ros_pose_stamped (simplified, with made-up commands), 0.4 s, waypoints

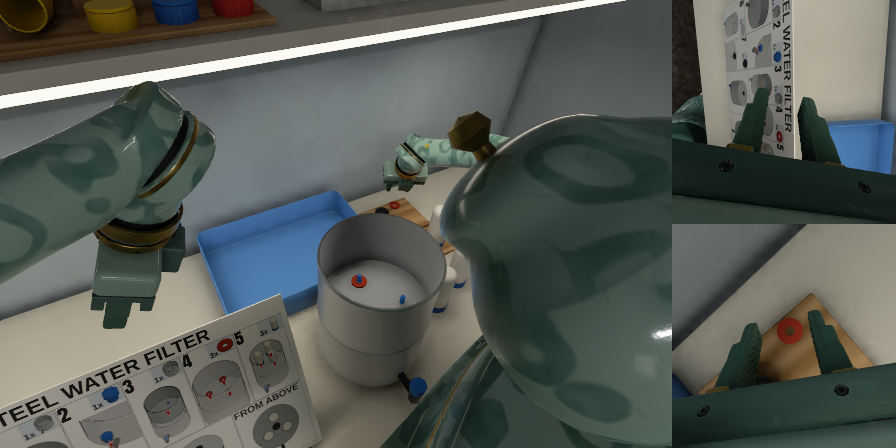R 609 -561 80, 36 -31 -88, -68 -73 -1, 43. L 416 192 431, 26 33 -91, 88 -46 9, 28. Base. Camera 91 196 784, 51 -51 -69, -68 -73 3
right_pose: {position: {x: 0.6088, y: -0.5609, z: 0.0797}, orientation: {x: 0.902, y: -0.356, z: 0.230, w: 0.084}}
right_gripper: {position: 0.0434}
left_pose: {position: {x: 0.4161, y: 0.1918, z: 0.4314}, orientation: {x: -0.830, y: -0.515, z: -0.203, w: 0.073}}
left_gripper: {position: 0.0279}
base: {forward: 0.0000, left: 0.0000, turn_left: 0.000}

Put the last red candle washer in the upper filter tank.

right_pose: {position: {x: 0.6104, y: -0.5602, z: 0.0236}, orientation: {x: 0.903, y: -0.355, z: 0.226, w: 0.086}}
left_pose: {position: {x: 0.4160, y: 0.1917, z: 0.4314}, orientation: {x: -0.830, y: -0.515, z: -0.203, w: 0.074}}
